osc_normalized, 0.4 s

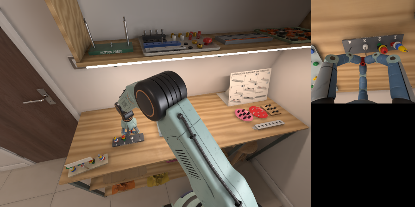R 473 290 98, 0 0 -100, 55 84 0, 10, tips 0 -14 132, 11 6 132, -11 6 132. Base. Camera 48 197 774, 70 -11 -71, -16 -99 0

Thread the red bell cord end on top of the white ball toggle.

[-0.016, 0.044, -0.005, -0.003, -0.002, 0.131, 1.00, 0.000, 0.000, 0.000, 0.000, 0.000, 0.000, 0.000, 0.000, 0.000, 0.000, 0.000, 0.000]
